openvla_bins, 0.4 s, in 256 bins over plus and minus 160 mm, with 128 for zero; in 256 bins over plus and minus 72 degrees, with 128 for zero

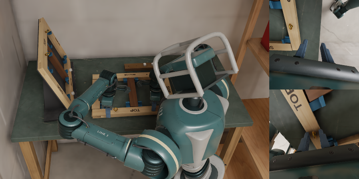R 100 87 1556, -4 74 67, 9 -67 74, 29. L -120 104 1413, -3 74 67, -10 66 -74, 40. Base. Camera 1149, 4 -74 -67

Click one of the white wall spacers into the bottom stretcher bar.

130 82 134 127 153 151 73 128 128 128 128 128 128 93 128 128 128
